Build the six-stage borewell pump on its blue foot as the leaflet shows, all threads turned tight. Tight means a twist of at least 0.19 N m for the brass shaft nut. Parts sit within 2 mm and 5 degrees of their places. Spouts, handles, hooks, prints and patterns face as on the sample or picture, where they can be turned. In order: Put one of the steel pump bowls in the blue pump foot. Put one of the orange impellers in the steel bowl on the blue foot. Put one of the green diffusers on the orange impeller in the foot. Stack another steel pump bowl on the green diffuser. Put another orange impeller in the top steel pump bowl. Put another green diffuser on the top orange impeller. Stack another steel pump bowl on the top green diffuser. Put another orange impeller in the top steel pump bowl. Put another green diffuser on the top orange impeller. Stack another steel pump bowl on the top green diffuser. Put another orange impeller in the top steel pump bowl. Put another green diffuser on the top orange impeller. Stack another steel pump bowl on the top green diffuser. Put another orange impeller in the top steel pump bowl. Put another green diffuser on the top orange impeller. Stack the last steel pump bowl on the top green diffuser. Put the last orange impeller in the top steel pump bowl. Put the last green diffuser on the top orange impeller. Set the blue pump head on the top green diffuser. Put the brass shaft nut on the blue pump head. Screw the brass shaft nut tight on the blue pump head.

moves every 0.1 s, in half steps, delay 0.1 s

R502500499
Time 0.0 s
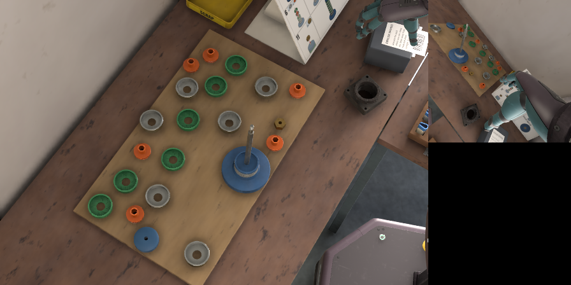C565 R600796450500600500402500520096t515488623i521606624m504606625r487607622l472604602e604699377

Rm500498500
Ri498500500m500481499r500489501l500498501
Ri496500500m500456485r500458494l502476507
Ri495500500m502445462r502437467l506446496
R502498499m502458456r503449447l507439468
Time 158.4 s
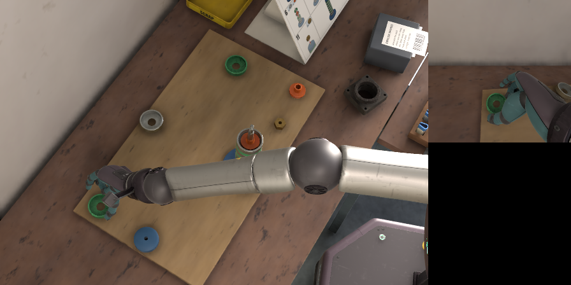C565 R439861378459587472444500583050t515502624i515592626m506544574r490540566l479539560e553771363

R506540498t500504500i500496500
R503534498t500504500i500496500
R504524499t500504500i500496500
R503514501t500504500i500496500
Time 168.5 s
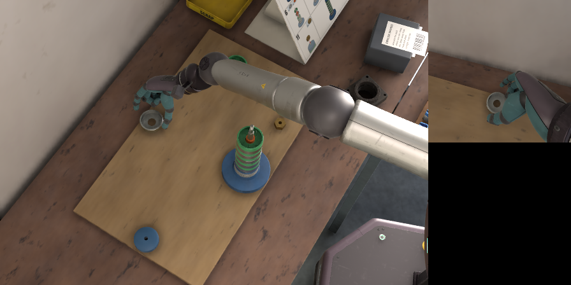C565 R467861434472587459418500557051t515502625i515591626m507544574r490540566l478539559e561771390

R503526501
R504536499t500504500i500496500
R504532499t500504500i500496500
R504524499t500504500i500496500
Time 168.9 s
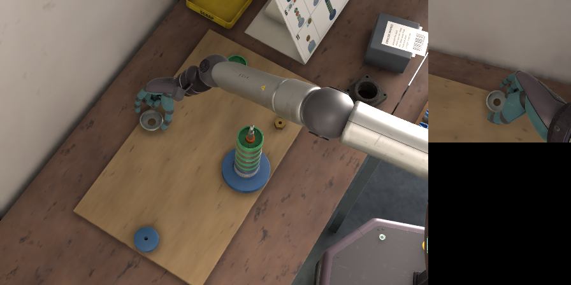C565 R467864435472587459418500557045t515505625i515588626m507544574r490540566l478539559e561774391

R503512501t500504500i500496500
R502506499t500504500i500496500
Ri500496500
Rt500503500i500495500
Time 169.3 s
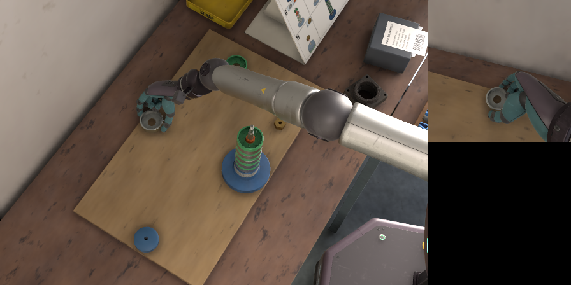C565 R467868435472587459418500557039t515510625i515583626m507544574r490540566l478539559e561777392

Rt500503500i500495500
Rt500501500i500498500
Rt500506499i500494499m500500499r500500499l500501499
Rt500511499i500490499m500500497r500500497l501501497
Rt501512499i501490499
Rt500513499i501488499m500500497r500500497
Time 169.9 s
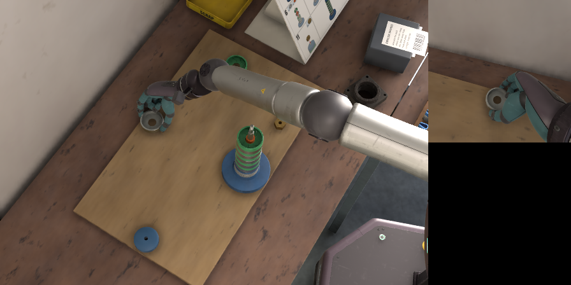C565 R467868435472587459418500557035t515512624i515579625m507544572r490540564l479539557e561777392

Rm500500497r500500497l500500498
R503488498m500500497l500500498
R503474498t501513499m500500497r500500497l500501498
R508444495500502500500
R519412490500504500500m500500497r500501497l500501498
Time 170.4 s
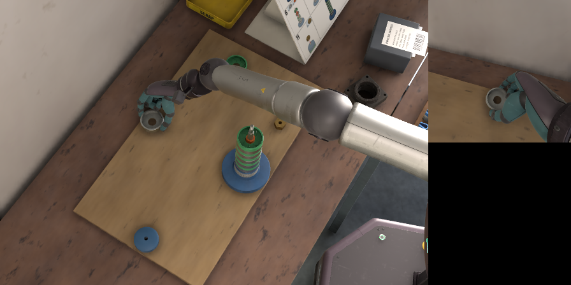C565 R467866435471587459418500557034t515512624i515579625m507544568r490540560l479540554e561776391

R535386480500508500500
R553376468500512500500m500500497l500501498
R568378455500514500500m500501498r499501498
R580384447499516498500
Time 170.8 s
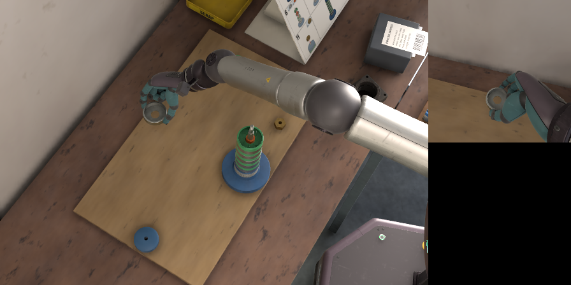C565 R471850432469587460420500560034t515512624i515579626m507544565r491541558l478541552e561756386

R585388444499516498500
R589390442499518498500m500501499r500502499l500500499
R591392442499518498500
R593394441499518498500
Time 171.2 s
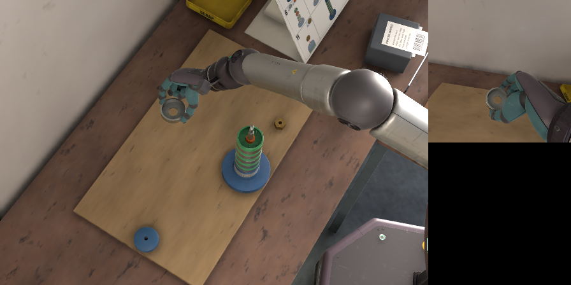C565 R484831424466587464427500568035t515512624i515579626m507545563r490542556l478542551e568730375

R595398445500518500500
R598400445500518500500
R605408445499518498500
R613416447499520498500
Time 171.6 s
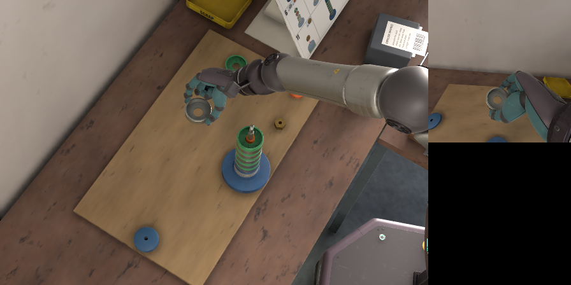C565 R500814414462586468435499576035t515512624i515579626m507546563r490543556l478542551e582710364

R615436453499518498500
R610460456500514500500
R591484464500510500500
R567502475
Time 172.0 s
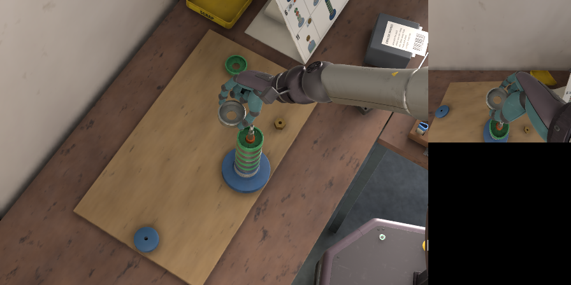C565 R518802406459586472443500582035t515512624i515579626m507546563r490543556l478542551e602696357

R541508485
hold
hold
R504498499
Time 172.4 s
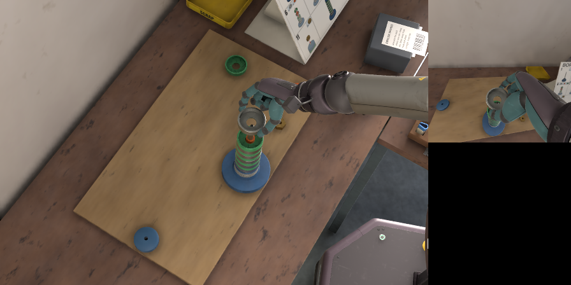C565 R526802402458587473445500583035t515512624i515579626m507546563r490543556l478542551e607694354

hold
hold
R503512501
R503526501
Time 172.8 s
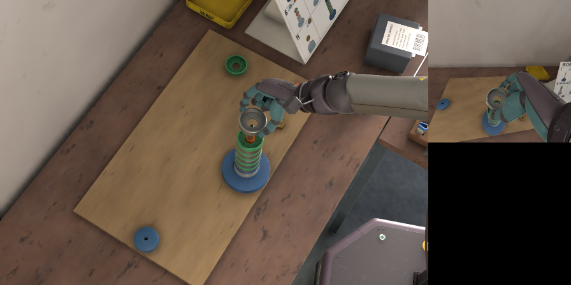C565 R526802402458587473445500583035t515512624i515579626m507546563r490543556l478542551e608694354

R503548501e442528481
R502560499e425538477
R502564499e422544477
R502558499
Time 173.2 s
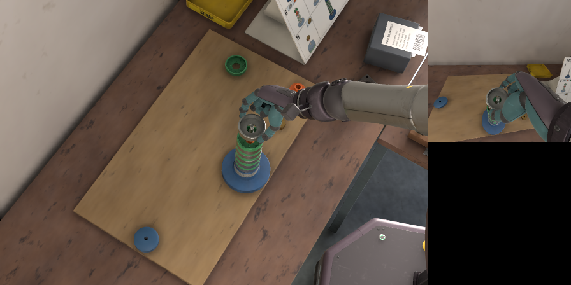C565 R526811402458587472445500583035t515512624i515579626m507546563r490543556l478542551e600698351

R503544501
R504532499
R504520502
R504514502
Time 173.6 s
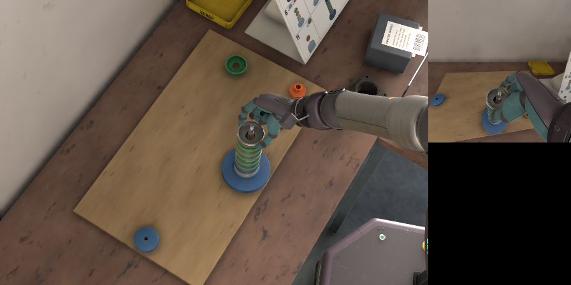C565 R526818402458587473445500583035t515512624i515579626m507546563r490543556l478542551e590703349

hold
R503504501
R503502501
hold
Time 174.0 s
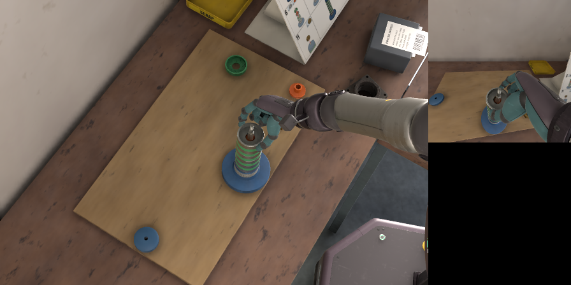C565 R526820402458587473445500583035t515512624i515579626m507546563r490543556l478542551e588705349

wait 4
R504500502
hold
hold
hold
R501500502
